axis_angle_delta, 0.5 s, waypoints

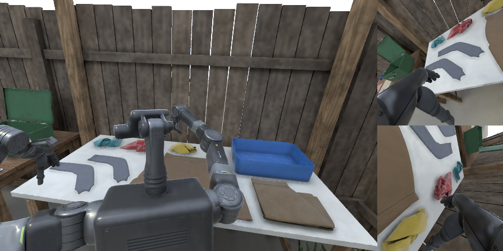R 762 -132 167, 44 -36 -82, 29 92 -25, 96, tips 15 -12 123, 21 106 124, 4 106 125, -13 107 122, -28 104 102. L 351 413 207, 0 0 -100, -100 0 0, 96, tips 15 12 123, 21 -106 124, 4 -106 125, -13 -107 122, -28 -104 102. Base. Camera -328 8 641, 91 -21 -35, -21 -98 4

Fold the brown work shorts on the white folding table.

right position: -3.0 4.7 -3.2; rotation: 0.68 0.60 -0.43 35.6; thumb: 0.0 0.0 0.0; index: 0.0 0.0 0.0; ring: 0.0 0.0 0.0
left position: 0.0 0.0 0.0; rotation: 0.37 -0.93 -0.02 0.1
base: 0.0 0.0 0.0
